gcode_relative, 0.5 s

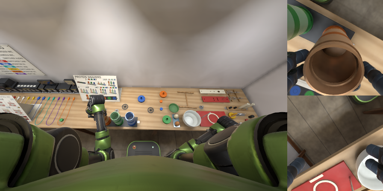R 190 -520 213, 0 0 -100, 48 88 0, 88, tips 0 -53 145, 12 52 147, -12 52 147. L 360 367 196, 0 1 -100, -35 93 1, 70, tips 0 43 145, 12 -44 147, -12 -44 147. Base. Camera 99 -1 968, 51 0 -86, 0 -100 0

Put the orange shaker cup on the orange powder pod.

T1 G91 G1 X0.0 Y0.0 Z0.0 A0.0 B0.0 C0.0 S88.6
T2 G91 G1 X0.1 Y1.9 Z-6.5 A-0.5 B-0.4 C0.0 S54.9
